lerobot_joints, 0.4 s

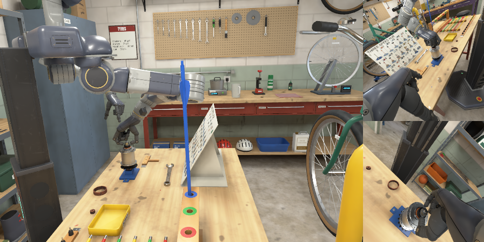R joints 26 78 -108 105 111 -63 -77, 253 -12 1003, 0 0 -100, -84 55 0, 16, tips 17 25 107, 17 69 108, 6 43 74, -10 41 65, -22 39 59. L joints 81 99 -115 99 140 -64 -76, 326 289 1058, -25 -6 -97, -24 97 0, 71, tips 15 12 123, 15 -104 124, 6 -44 74, -10 -40 66, -21 -39 60. Torso joints 712. Base. Camera -221 -1005 1393, 60 76 -26, 78 -63 -3
{"right_j1.pos": 25.7, "right_j2.pos": 78.2, "right_j3.pos": -108.1, "right_j4.pos": 104.8, "right_j5.pos": 110.8, "right_j6.pos": -63.1, "right_j7.pos": -77.4, "right_grip.pos": 16, "right_thumb_x.pos": 16.8, "right_thumb_y.pos": 25.2, "right_thumb_z.pos": 106.6, "right_index_x.pos": 17.0, "right_index_y.pos": 68.7, "right_index_z.pos": 107.8, "right_middle_x.pos": 6.4, "right_middle_y.pos": 43.1, "right_middle_z.pos": 74.2, "right_ring_x.pos": -9.7, "right_ring_y.pos": 40.8, "right_ring_z.pos": 65.3, "right_little_x.pos": -21.7, "right_little_y.pos": 39.5, "right_little_z.pos": 59.1, "left_j1.pos": 81.0, "left_j2.pos": 99.3, "left_j3.pos": -115.3, "left_j4.pos": 99.4, "left_j5.pos": 140.0, "left_j6.pos": -63.7, "left_j7.pos": -76.5, "left_grip.pos": 74, "left_thumb_x.pos": 15.4, "left_thumb_y.pos": 12.5, "left_thumb_z.pos": 122.9, "left_index_x.pos": 15.0, "left_index_y.pos": -104.4, "left_index_z.pos": 124.1, "left_middle_x.pos": 6.1, "left_middle_y.pos": -43.6, "left_middle_z.pos": 74.0, "left_ring_x.pos": -9.8, "left_ring_y.pos": -39.9, "left_ring_z.pos": 65.9, "left_little_x.pos": -21.3, "left_little_y.pos": -39.0, "left_little_z.pos": 59.5, "t1.pos": 712.3, "forward.pos": 0.0, "left.pos": 0.0, "turn_left.pos": 0.0}

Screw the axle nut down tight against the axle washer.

{"right_j1.pos": 6.1, "right_j2.pos": 79.6, "right_j3.pos": -105.7, "right_j4.pos": 93.0, "right_j5.pos": 113.9, "right_j6.pos": -86.6, "right_j7.pos": -110.8, "right_grip.pos": 16, "right_thumb_x.pos": 16.7, "right_thumb_y.pos": 25.2, "right_thumb_z.pos": 106.6, "right_index_x.pos": 17.0, "right_index_y.pos": 69.2, "right_index_z.pos": 107.8, "right_middle_x.pos": 6.4, "right_middle_y.pos": 43.2, "right_middle_z.pos": 73.7, "right_ring_x.pos": -9.7, "right_ring_y.pos": 39.9, "right_ring_z.pos": 65.6, "right_little_x.pos": -21.1, "right_little_y.pos": 39.4, "right_little_z.pos": 59.5, "left_j1.pos": 81.1, "left_j2.pos": 99.3, "left_j3.pos": -115.3, "left_j4.pos": 99.6, "left_j5.pos": 140.1, "left_j6.pos": -63.6, "left_j7.pos": -76.5, "left_grip.pos": 74, "left_thumb_x.pos": 15.2, "left_thumb_y.pos": 12.4, "left_thumb_z.pos": 122.9, "left_index_x.pos": 15.0, "left_index_y.pos": -105.9, "left_index_z.pos": 123.9, "left_middle_x.pos": 6.2, "left_middle_y.pos": -43.6, "left_middle_z.pos": 74.1, "left_ring_x.pos": -9.8, "left_ring_y.pos": -39.9, "left_ring_z.pos": 65.9, "left_little_x.pos": -21.1, "left_little_y.pos": -39.0, "left_little_z.pos": 59.5, "t1.pos": 712.0, "forward.pos": 0.0, "left.pos": 0.0, "turn_left.pos": 0.0}
